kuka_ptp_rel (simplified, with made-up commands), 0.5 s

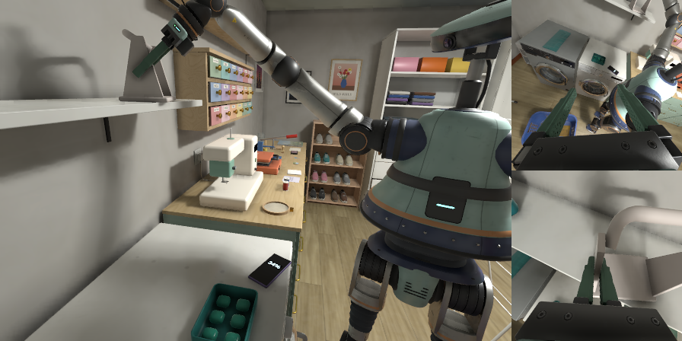R joints -13 127 25 57 -88 76 32, 459 -666 568, 47 -55 -68, -76 -65 0, 8. L joints 45 111 1 95 -17 98 -15, 253 326 579, 28 -77 -58, -77 -54 35, 80. Torso joints 440. Camera 849 -118 532, -82 -48 -30, -52 86 3

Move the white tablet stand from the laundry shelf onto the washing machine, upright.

R: PTP_REL {A1 2.36, A2 1.23, A3 0.43, A4 1.83, A5 1.08, A6 2.22, A7 -0.59}
R: GRIP(0.0)
L: PTP_REL {A1 0.41, A2 -0.12, A3 -0.26, A4 -0.04, A5 -0.07, A6 0.17, A7 0.06}
